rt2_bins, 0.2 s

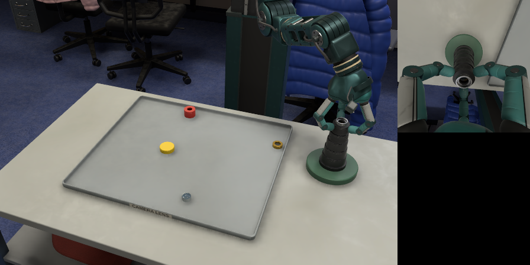R 463 337 131, 0 0 -100, -40 -92 0, 38, tips 0 -27 136, 24 14 135, -23 13 136. Base. Camera 1368 309 755, -75 -28 -60, -34 94 -1

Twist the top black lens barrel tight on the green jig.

0 128 128 128 128 128 211 182 128 127 128 129 129 128 126 129 128 128 128 128
